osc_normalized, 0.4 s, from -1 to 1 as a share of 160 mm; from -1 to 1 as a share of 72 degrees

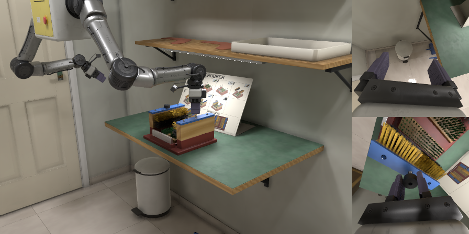R 359 -556 177, 0 0 -100, 69 72 0, 30. L 318 288 205, 72 -26 -65, -34 -94 0, 92. Base. Camera -617 -1698 638, 57 76 -31, 79 -61 -3

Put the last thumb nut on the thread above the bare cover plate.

[-0.005, 0.002, -0.038, 0.000, 0.000, 0.000, 0.57, 0.000, 0.000, 0.000, 0.000, 0.000, 0.000, -0.95, 0.000, 0.000, 0.000]
